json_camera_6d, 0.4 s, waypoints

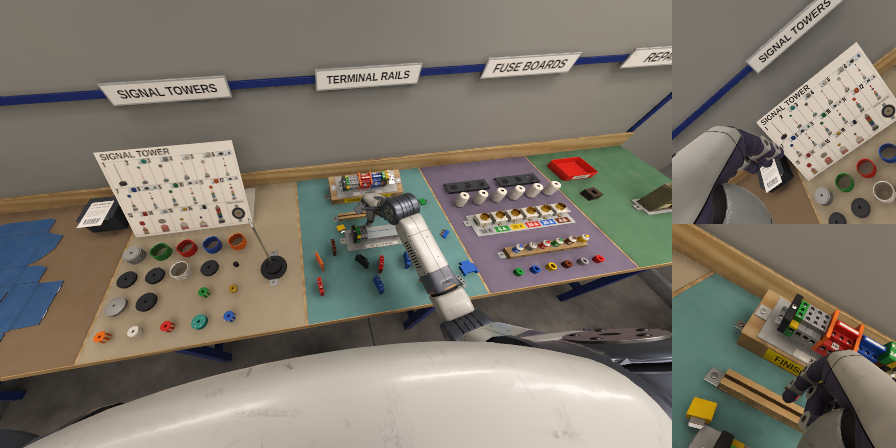R 95 -24 784, -21 53 82, -15 -85 51, 40, tips 15 9 124, 15 84 126, 6 43 74, -10 40 66, -21 39 60. L -549 -38 250, 0 58 81, 15 80 -58, 96, tips 15 12 123, 21 -106 124, 4 -106 125, -13 -107 122, -28 -104 102. Base. Head -9 54. Camera 704, 0 -58 -81
{"right": {"position": [0.095, -0.024, 0.784], "rotation": [-0.967, 0.021, -0.256, -0.153, -0.848, 0.507], "gripper": 0.040, "thumb": [0.015, 0.009, 0.124], "index": [0.015, 0.084, 0.126], "middle": [0.006, 0.043, 0.074], "ring": [-0.010, 0.040, 0.066], "little": [-0.021, 0.039, 0.060]}, "left": {"position": [-0.549, -0.038, 0.250], "rotation": [0.989, -0.120, 0.086, 0.147, 0.805, -0.575], "gripper": 0.096, "thumb": [0.015, 0.012, 0.123], "index": [0.021, -0.106, 0.124], "middle": [0.004, -0.106, 0.125], "ring": [-0.013, -0.107, 0.122], "little": [-0.028, -0.104, 0.102]}, "base": [0.000, 0.000, 0.000], "head": [-0.149, 0.950]}

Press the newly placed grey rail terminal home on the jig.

{"right": {"position": [0.096, -0.020, 0.788], "rotation": [-0.966, 0.026, -0.256, -0.158, -0.847, 0.508], "gripper": 0.039, "thumb": [0.016, 0.009, 0.124], "index": [0.015, 0.085, 0.125], "middle": [0.006, 0.043, 0.074], "ring": [-0.010, 0.040, 0.066], "little": [-0.021, 0.039, 0.059]}, "left": {"position": [-0.549, -0.041, 0.254], "rotation": [0.989, -0.119, 0.086, 0.147, 0.802, -0.578], "gripper": 0.096, "thumb": [0.015, 0.012, 0.123], "index": [0.021, -0.106, 0.124], "middle": [0.004, -0.106, 0.125], "ring": [-0.013, -0.107, 0.122], "little": [-0.028, -0.104, 0.102]}, "base": [0.000, 0.000, 0.000], "head": [-0.146, 0.950]}
